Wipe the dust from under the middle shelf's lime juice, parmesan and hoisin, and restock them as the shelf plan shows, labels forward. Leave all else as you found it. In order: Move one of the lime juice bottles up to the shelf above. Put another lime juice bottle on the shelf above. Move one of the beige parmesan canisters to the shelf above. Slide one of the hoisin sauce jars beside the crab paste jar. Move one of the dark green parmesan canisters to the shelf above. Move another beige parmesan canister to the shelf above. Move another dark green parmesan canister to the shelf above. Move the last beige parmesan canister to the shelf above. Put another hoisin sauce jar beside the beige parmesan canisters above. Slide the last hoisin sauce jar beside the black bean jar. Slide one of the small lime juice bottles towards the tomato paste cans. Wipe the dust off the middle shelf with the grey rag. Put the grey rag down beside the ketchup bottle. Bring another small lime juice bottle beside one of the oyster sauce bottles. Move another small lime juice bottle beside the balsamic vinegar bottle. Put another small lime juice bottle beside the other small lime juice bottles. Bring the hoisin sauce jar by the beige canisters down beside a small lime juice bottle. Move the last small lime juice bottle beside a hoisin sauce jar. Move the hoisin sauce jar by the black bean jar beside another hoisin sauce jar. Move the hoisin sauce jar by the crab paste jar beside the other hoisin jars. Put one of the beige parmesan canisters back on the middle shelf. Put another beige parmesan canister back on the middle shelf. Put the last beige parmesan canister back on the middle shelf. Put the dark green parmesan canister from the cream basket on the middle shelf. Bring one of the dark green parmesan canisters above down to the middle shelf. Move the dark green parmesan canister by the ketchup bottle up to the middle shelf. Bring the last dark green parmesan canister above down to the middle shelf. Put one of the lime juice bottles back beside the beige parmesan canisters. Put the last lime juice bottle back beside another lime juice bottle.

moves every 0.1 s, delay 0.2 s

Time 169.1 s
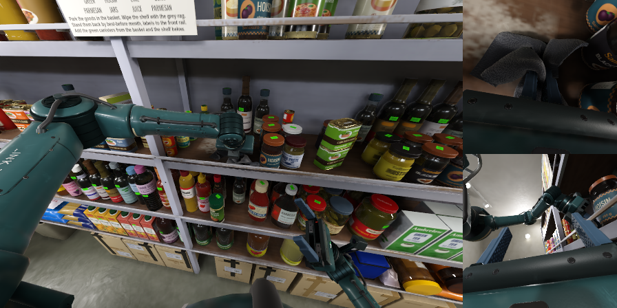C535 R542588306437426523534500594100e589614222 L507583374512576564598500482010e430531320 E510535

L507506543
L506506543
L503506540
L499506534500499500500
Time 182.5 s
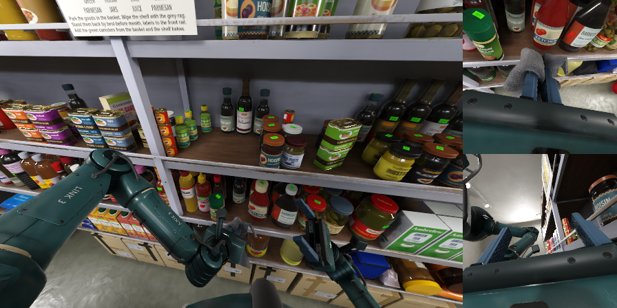C535 R542588306437426523534500594100e589614221 L505632328531564570591500459009e429561318 E510535

L501525546494488501500e513505501
L501525546494488501500
L502525546495488501500
L502524545495488501500
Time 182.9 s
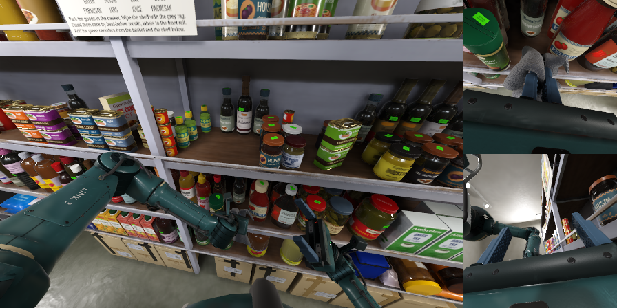C535 R542588306437426523534500594100e589614221 L506644349518571568597500475009e434563318 E510535

L502521539495490501500
L501518532496492500500
L501519521498495500500
L501521511499497500500
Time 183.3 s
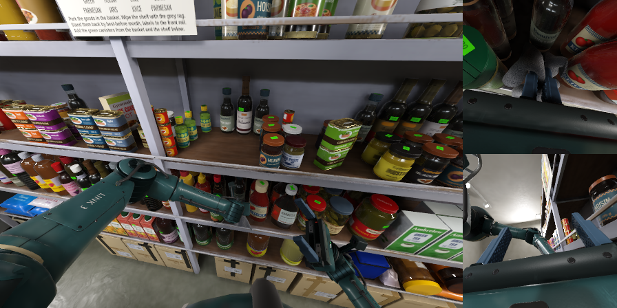C535 R542588306437426523534500594100e589614221 L506654366507576565600499490009e443568317 E510535

L501524505
L501526504
L501525504
L500520503
